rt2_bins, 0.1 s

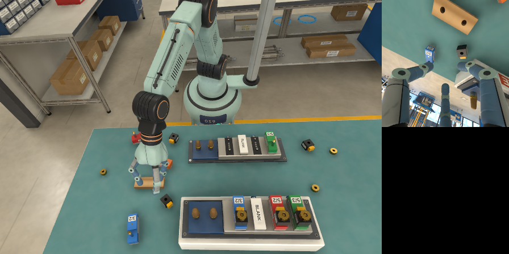R 548 -205 136, 42 -13 -90, 10 99 -10, 55, tips 0 -35 147, 31 18 147, -30 18 147. Base. Camera 857 -22 758, -65 -8 -76, -3 100 -8

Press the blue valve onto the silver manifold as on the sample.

0 144 117 125 132 134 139 156 128 128 128 128 128 128 128 128 128 128 128 128
